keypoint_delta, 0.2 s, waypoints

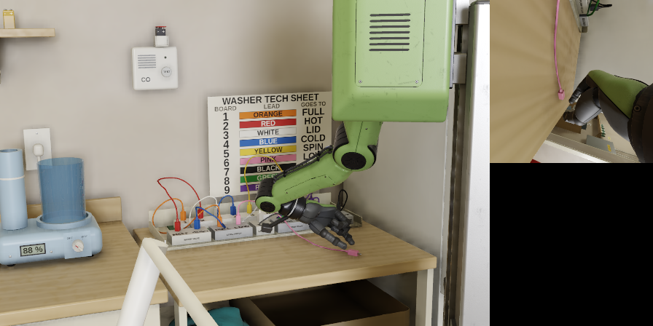R 243 501 1567, 66 56 -50, 60 0 80, 12, tips 15 28 124, 15 66 125, 6 43 74, -10 40 66. Base. Camera 542, 0 19 98, 100 1 0

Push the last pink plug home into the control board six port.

R510515520497500497502500504t499499500i500500500m500500500r500500499 B500500500
